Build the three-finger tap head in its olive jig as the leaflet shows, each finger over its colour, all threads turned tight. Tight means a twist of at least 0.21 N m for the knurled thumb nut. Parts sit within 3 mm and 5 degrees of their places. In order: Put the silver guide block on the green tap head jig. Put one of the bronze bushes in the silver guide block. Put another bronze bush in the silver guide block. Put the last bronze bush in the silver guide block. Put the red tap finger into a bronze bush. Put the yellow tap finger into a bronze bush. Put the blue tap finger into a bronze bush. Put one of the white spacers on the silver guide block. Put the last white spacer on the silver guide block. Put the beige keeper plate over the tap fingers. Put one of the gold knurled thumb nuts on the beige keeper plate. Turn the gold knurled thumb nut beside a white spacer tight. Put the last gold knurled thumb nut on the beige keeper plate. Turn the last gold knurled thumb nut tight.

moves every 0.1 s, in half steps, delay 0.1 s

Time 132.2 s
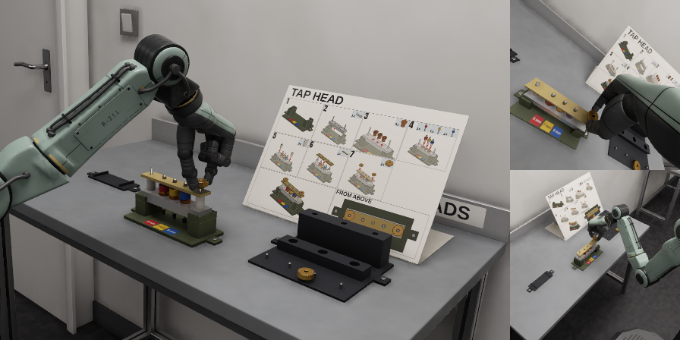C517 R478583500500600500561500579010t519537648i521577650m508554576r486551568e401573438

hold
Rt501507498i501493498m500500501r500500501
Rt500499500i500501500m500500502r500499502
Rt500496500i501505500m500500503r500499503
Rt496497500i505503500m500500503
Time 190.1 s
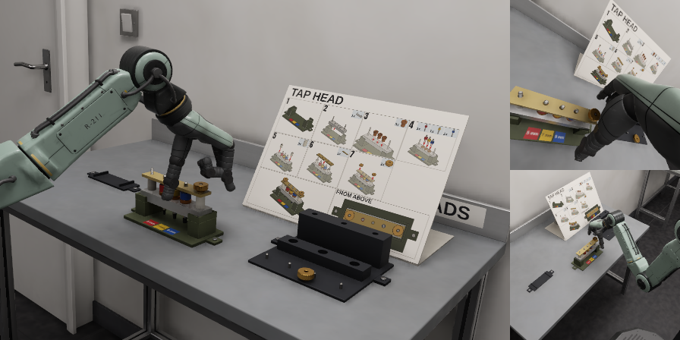C517 R478588500500600500583500556081t519487647i520622649m508552589r487548579e395574437

R498480501t500502500i500498500
R503460497500498500500t500505501i500495500
R520468483500488500500t500508501i500493500
R538486468500476500500t500509501i500494499
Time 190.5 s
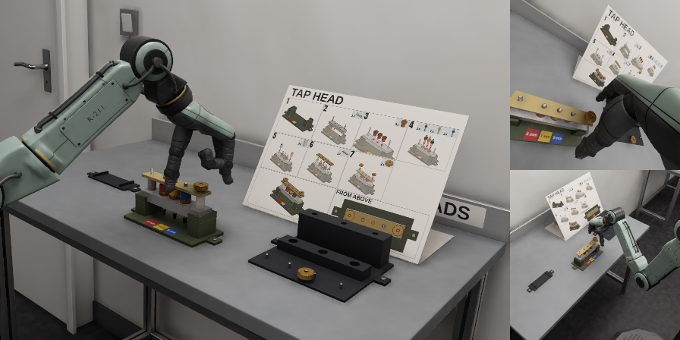C517 R479583500500600500583500556075t520490648i520615651m508552589r487548579e397573439

R555504457498472501500t500510500
R566514448500472500500t500510500i500495499
R568520444500474500500t500510500i500493500
R568522444500478500500t500511500i500490500
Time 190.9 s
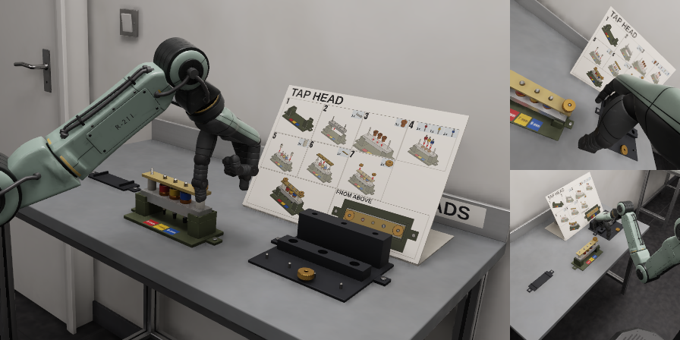C517 R490583491500600500570500572059t520502649i520608650m508552589r487548579e406571437

R567522447500480500500t500511500i500490500
R567524447500480500500t500510500i500489500
R568524444500480497500t500509500i500496500
R568524444500480497500t500502500i500495500
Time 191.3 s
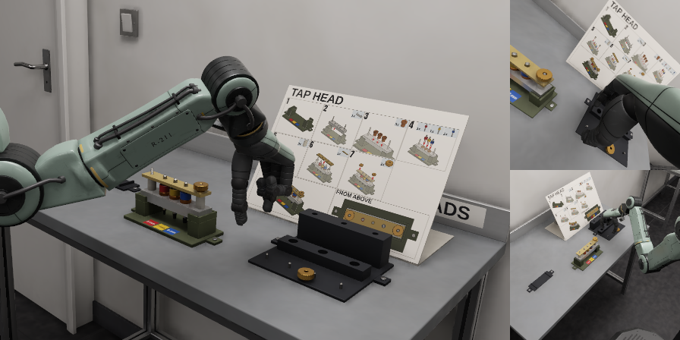C517 R507589477499600500555501584037t520517649i520594650m508552589r487548579e417567433

R566522445500482500500t500502500
R566520448500484500500
R557518455499488498500t500509499i500491499m500500498r500501498
R545514463499490498500t500502500i499500500m500500501r500500501
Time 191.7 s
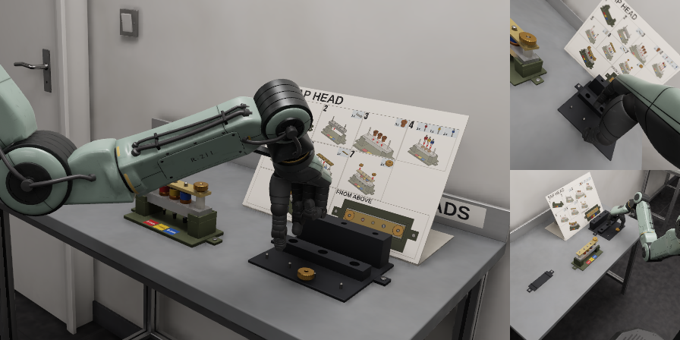C517 R520594467499600500544500590033t520519649i520591650m508552589r487548579e429561429

R529510473r500500501
R520504483500496497500
R509502492
R503500497
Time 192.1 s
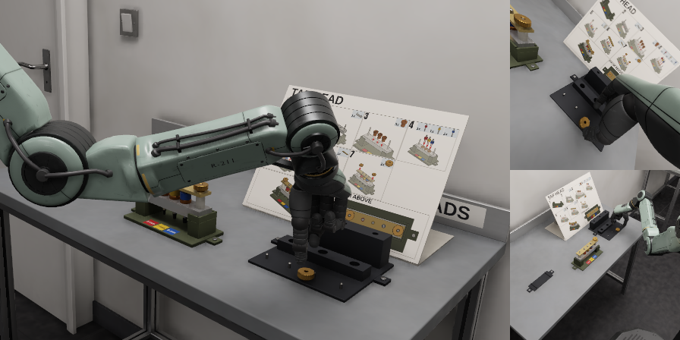C517 R527596460500600500539500592030t520522649i519590650m508552590r487548580e436556426

hold
hold
R498516501t500502500i500497500
R498532501t500505500i500494500
R499540498t500505500i501494500
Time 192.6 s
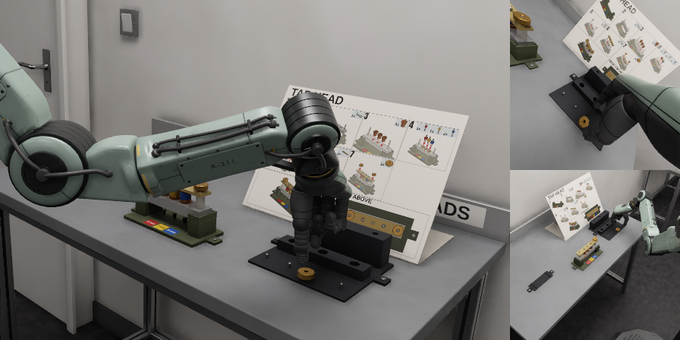C517 R528597460501600500539500592030t520522649i519590650m508552590r487548580e436556426

R500540500500502500500t500505500i501494500
R500532500t500504500i501494500
R500518500500500500500t500504500i500494500
Rt499504500i500494500
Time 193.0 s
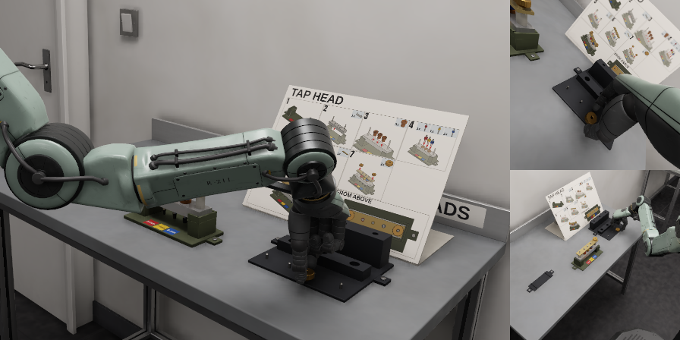C517 R528606460500600500539500592020t520528649i520582650m508552590r487548580e435557426

R500502500t500505500i501494500
Rt500505500i501494500
Rt500505500i501493500
Rt500504499i500495499m500500499
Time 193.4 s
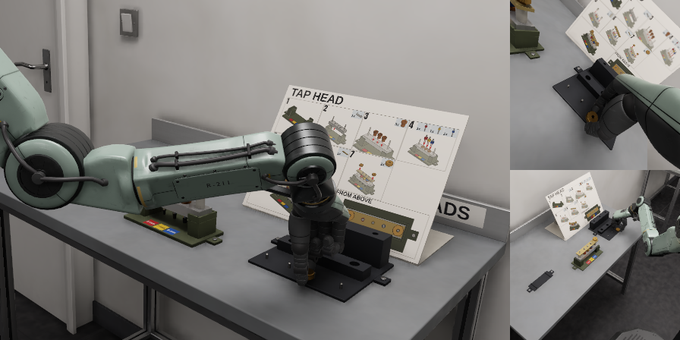C517 R528607460500600500539500592013t519533649i521576651m508552590r487548580e435557426

Rt501511497i502488496m500500497r500500497
Rt502519494i503482493m500499496r500500496
Rt502520494i503481493m500500496
Rt502521494i503480493m500500496r500500497
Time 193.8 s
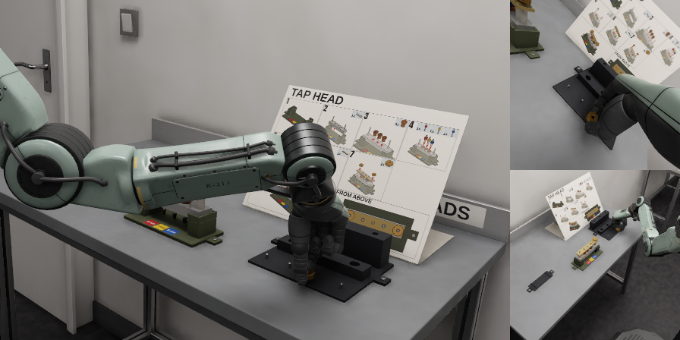C517 R528607460500600500539500592010t519534649i521574650m508552587r487548577e435557426

Rm500500496r500500497
R500498500m500500496r500500497
R495484504m500500496r500501497
R488468510500502500500m500500496r500501497
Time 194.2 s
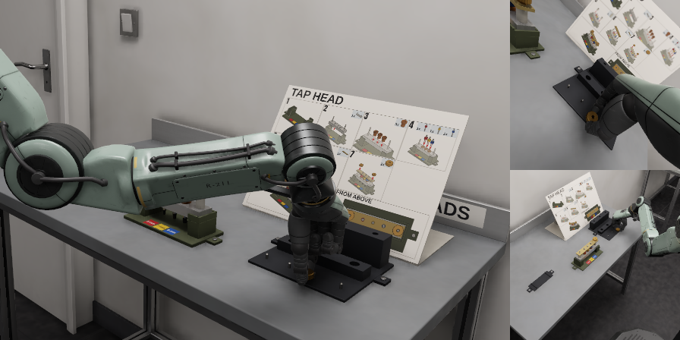C517 R528607460500600500539500592010t519534649i521574650m508552583r487548574e435557426

R466456525500504500500
R448450541500506500500m500501497r500501497
R437448552498506501500
R432450556500506503500
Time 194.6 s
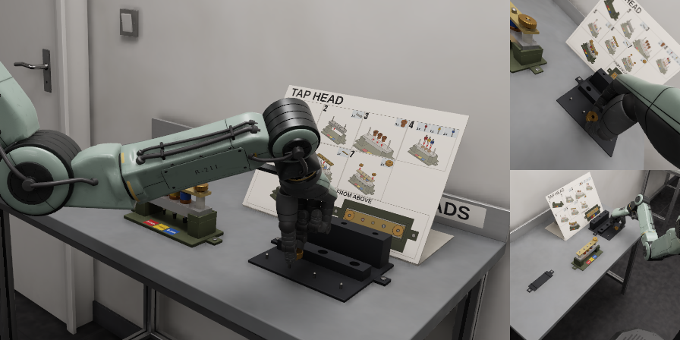C517 R521598465501600500542500591010t519534649i521574650m509552578r487550570e429561428

R431454558501506502500m500501499r500502498
R430456556501506502500
R428458557501506502500
R429460559498506501500
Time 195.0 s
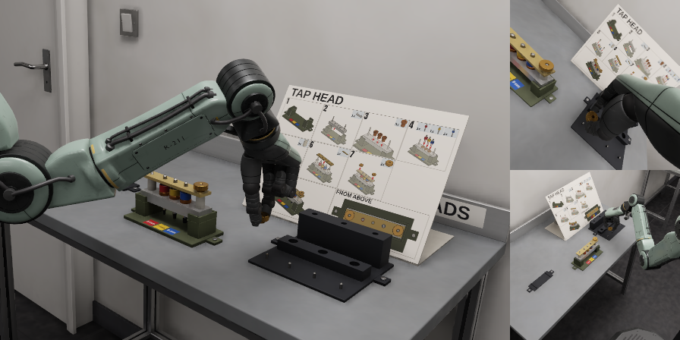C517 R508589476500600500546500589011t519534649i521574650m509554576r486552568e420566432

R428462560498506501500
R428466560501506502500
R426468559501506502500
R425470560501506502500
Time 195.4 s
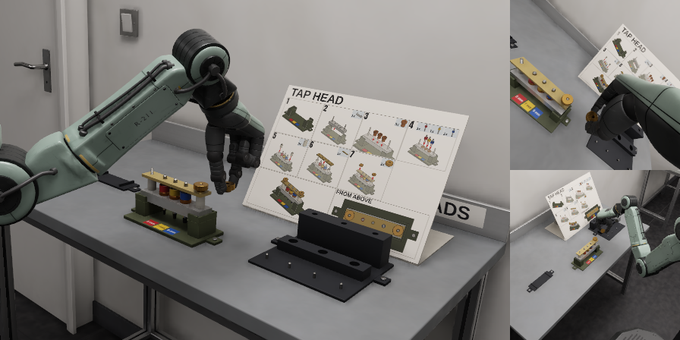C517 R490579491500600500551500586011t519534649i521574650m509554576r486552567e412569437

R426472561501506502500
R426478561498506501500
R425482563498506501500
R423488561501508502500
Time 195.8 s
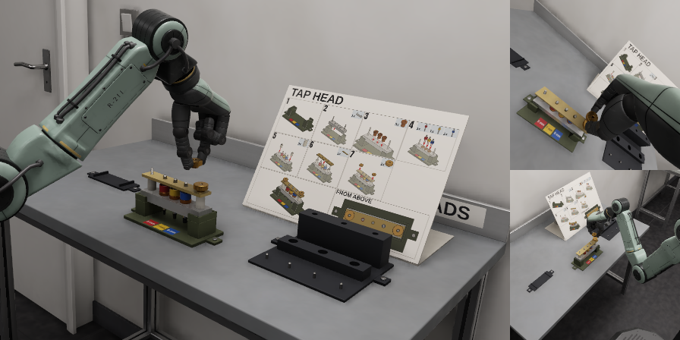C517 R473573504500600499555500583011t519534649i521574650m509554576r486552567e405571442

R425498560501508502500
R430510556501506502500
R446522545500504500500
R463532531500504500500
